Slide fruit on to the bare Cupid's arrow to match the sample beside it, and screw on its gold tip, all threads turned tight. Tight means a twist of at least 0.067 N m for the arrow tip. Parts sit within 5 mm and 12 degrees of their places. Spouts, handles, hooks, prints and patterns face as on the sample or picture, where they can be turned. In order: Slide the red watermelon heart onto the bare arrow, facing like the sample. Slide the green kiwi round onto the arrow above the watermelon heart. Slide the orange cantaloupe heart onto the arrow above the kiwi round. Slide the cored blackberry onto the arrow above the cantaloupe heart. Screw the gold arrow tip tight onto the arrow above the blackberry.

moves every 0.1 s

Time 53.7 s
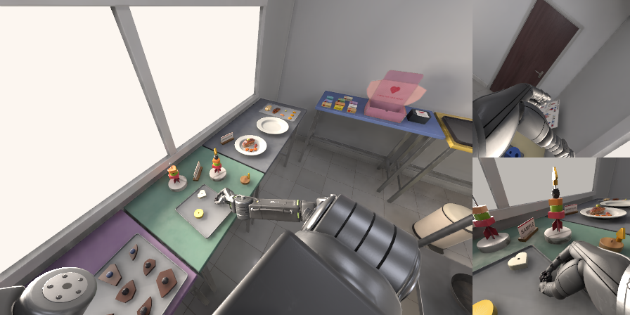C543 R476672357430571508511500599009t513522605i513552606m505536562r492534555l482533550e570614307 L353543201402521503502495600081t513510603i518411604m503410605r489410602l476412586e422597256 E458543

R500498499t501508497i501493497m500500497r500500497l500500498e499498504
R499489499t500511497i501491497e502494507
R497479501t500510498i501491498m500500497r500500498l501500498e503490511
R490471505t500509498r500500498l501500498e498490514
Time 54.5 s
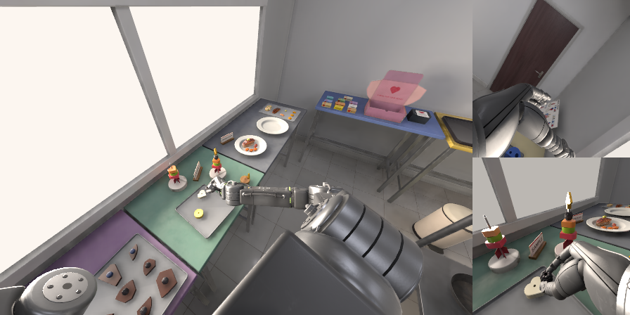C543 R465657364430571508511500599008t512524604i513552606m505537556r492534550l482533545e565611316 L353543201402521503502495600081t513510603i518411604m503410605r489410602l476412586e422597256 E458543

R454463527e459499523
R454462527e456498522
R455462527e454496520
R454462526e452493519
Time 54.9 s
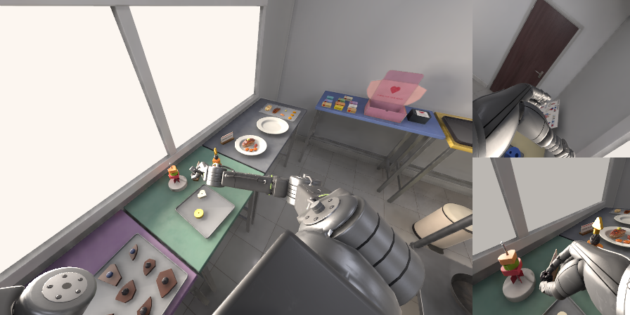C543 R449644374430571508511500599008t512524604i513552606m505538554r492534549l482534545e551610323 L353543201402521503502495600081t513510603i518411604m503410605r489410602l476412586e422596255 E458543

R455463526e451491517
R457465525e452489515
R461468523e455488512
R469474518e463488509
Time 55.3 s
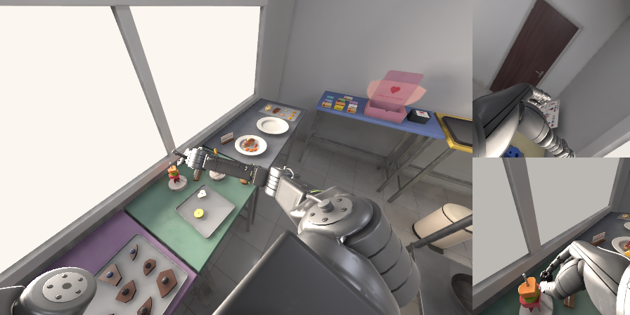C543 R434633383430571507511500599008t512524604i513552606m505538554r492534549l482534545e535607329 L353543201402521503502495600081t513510603i518411604m503410605r489410602l476412586e422596255 E458543

R479481512
R489489506
hold
hold
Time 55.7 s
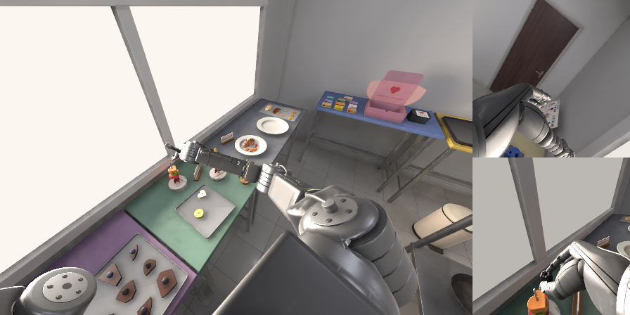C543 R430629385430571508511500599008t512524604i513552606m505538554r492534549l482534545e529604330 L353543201402521503502495600081t513510603i518411604m503410605r489410602l476412586e422597255 E458543

hold
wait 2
R492501495
R484502492
R481504491
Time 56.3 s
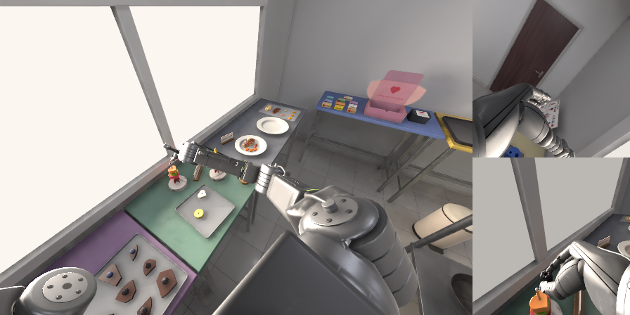C543 R427630384430571508511500599008t512524604i513552606m505538554r492534549l482534545e526605330 L353543201402521503502495600081t513510603i518411604m503410605r489410602l476412586e422597255 E458543

R486505493t502508498r500501499l500501499
R492507496
R498508498
R500509499
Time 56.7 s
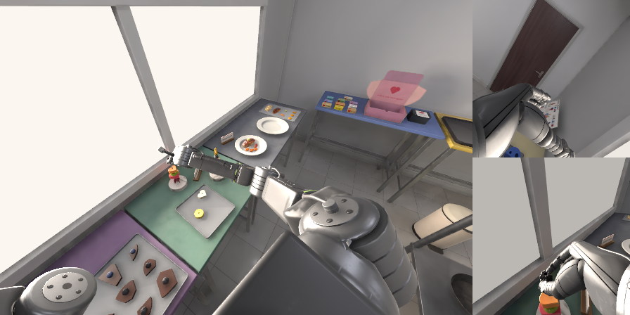C543 R424632383430571508511500599008t514524604i513552606m505538554r492535548l482535544e523606328 L353543201402521503502495600081t513510603i518411604m503410605r489410602l476412586e422597255 E458543

R501508499
hold
R501503499
hold
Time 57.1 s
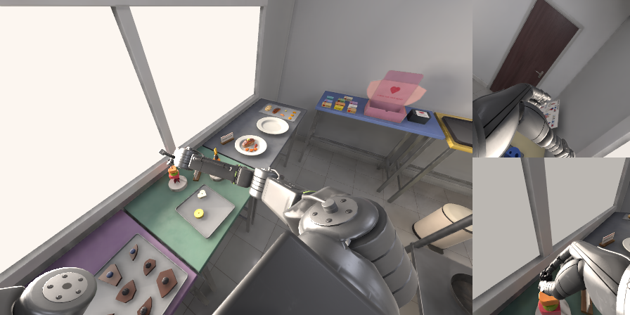C543 R424635383430571508511500599008t514524604i513552606m505538554r492535548l482535544e522607328 L353543201402521503502495600081t513510603i518411604m503410605r489410602l476412586e422597255 E458543

hold
hold
R500505499t500510498
R500511499i502490497m500500499
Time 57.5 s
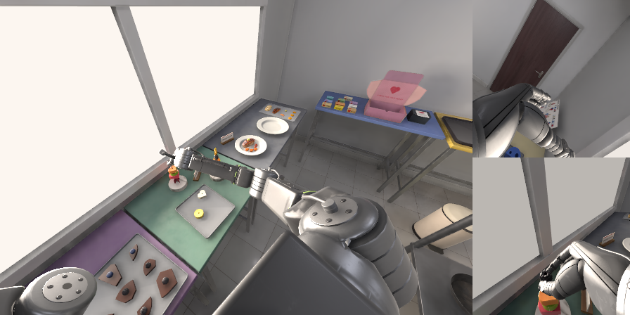C543 R424635383430571508511500599008t514524604i513552606m505538554r492535548l482535544e522607327 L353543201402521503502495600081t513510603i518411604m503410605r489410602l476412586e422597255 E458543

R501517499r499501499
R501517499m500500499l500500499
R501515499
R500511499
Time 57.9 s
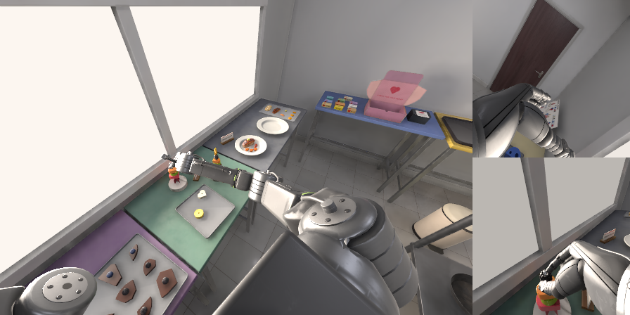C543 R424640383430571508511500599008t514524605i514552606m505538553r491536547l482535543e522608326 L353543201402521503502495600081t513510603i518411604m503410605r489410602l476412586e422597256 E458543

R500507499
hold
hold
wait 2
Rt500505499i500495499
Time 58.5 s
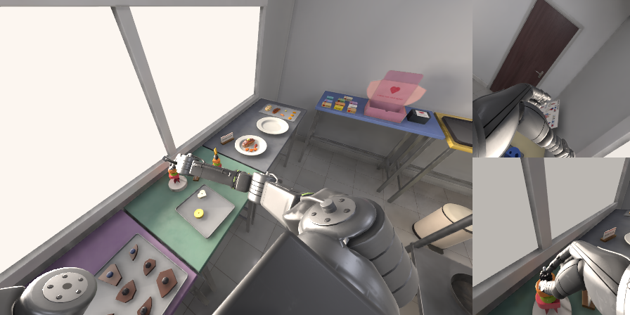C543 R424643383430571508511500599009t514524605i513552606m505538553r491536547l482535543e521609325 L353543201402521503502495600081t513510603i518411604m503410605r489410602l476412586e422597256 E458543

Rt500501500i500500501
Rt500499500i500501500
Rt500498500i500501499
Rt500498500i500502499
Rt500497500i500503500
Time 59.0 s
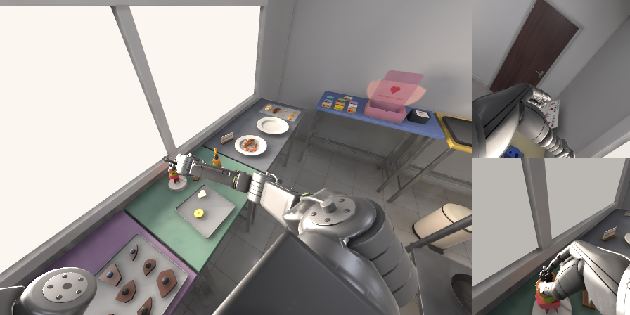C543 R424643383430571508511500599012t514521605i514555606m505538553r491536547l482535543e521609325 L353543201402521503502495600081t513510603i518411604m503410605r489410602l476412586e422597255 E458543

R501498499t500493500i500509500m500499503r500498502l500499503
Rt499494500m500500505r500498503
Rt499497499i499505499m500500505r500499506l501498505
Rm500500505l500500503
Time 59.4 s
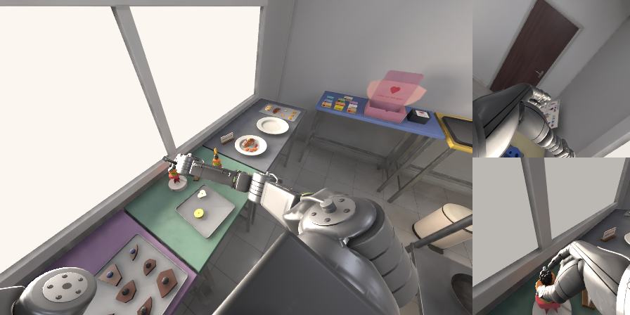C543 R424643383430571508511500599021t513516604i513563605m505537558r491534552l482533547e521609325 L353543201402521503502495600081t513510603i518411604m503410605r489410602l476412586e422596255 E458543

Rm500499504l500500502
Rr500500502l500500501
Rm500500502
Rl501500501
Rr500500501
hold
Rl500500501
hold
Rl500499501
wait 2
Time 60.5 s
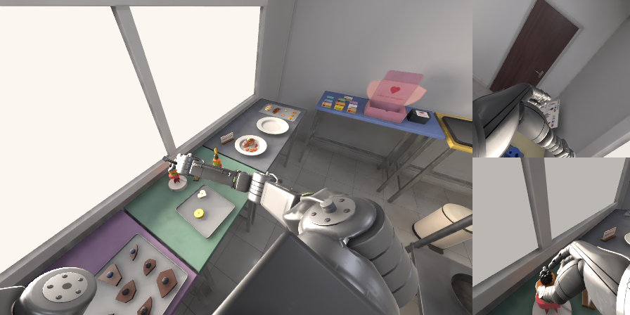C543 R424643383430571508511500599021t513516604i513563605m505537562r491534555l482533550e521609325 L353543201402521503502495600081t513510603i518411604m503410605r489410602l476412586e422597255 E458543

Re499497503
hold
R501498499
hold
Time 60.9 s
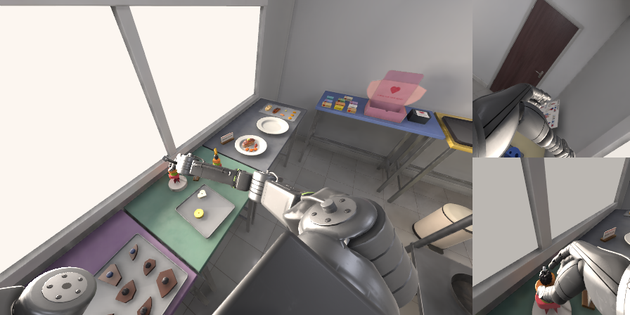C543 R424642383430571508511500599021t513516604i513563605m505537562r491534555l482532550e522608326 L353543201402521503502495600081t513510603i518411604m503410605r489410602l476412586e422596255 E458543

hold
R507493498
R513486496
R519479493500498499500
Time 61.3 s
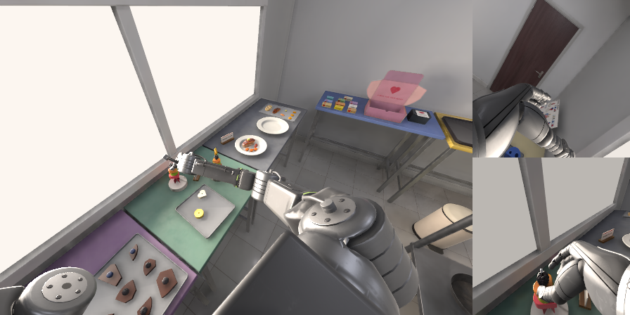C543 R427640382430571508511500599021t513516604i513563605m505537563r491534555l482532550e524608327 L353543201402521503502495600081t513510603i518411604m503410605r489410602l476412586e422596255 E458543

R521474489500494497500
R522467483500489495500
R523462476500485493500
R524458472500482492500e536473517
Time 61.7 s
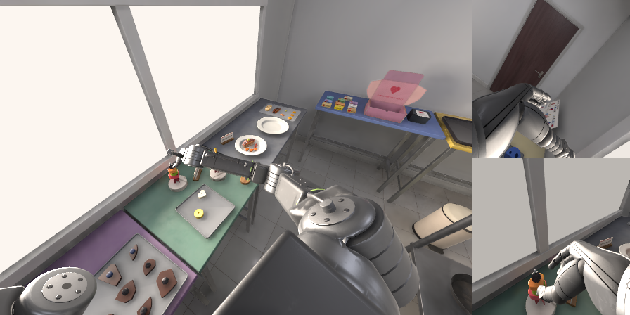C543 R433630377433574501501500600021t513516604i513563605m505537563r491534555l482532550e535604330 L353543201402521503502495600081t513510603i518411604m503410605r489410602l476412586e422596255 E458543

R525457470500480492500
R524458471501481492500
R522462473501482493500
R518470478501486494500
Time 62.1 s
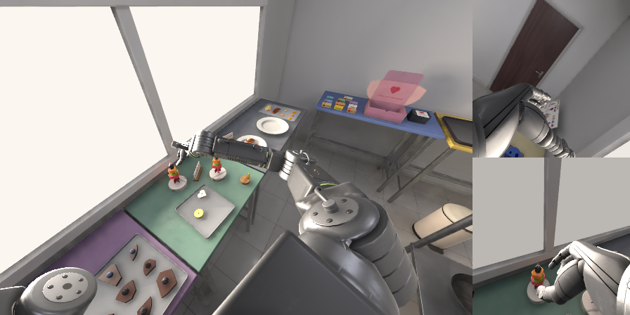C543 R442615366442581487477499597021t513516604i513563605m505537563r491534555l482532550e546595335 L353543201402521503502495600081t513510603i518411604m503410605r489410602l476412586e422597255 E458543

R512478484500490496500
R507487490
R503493495500497499500
hold
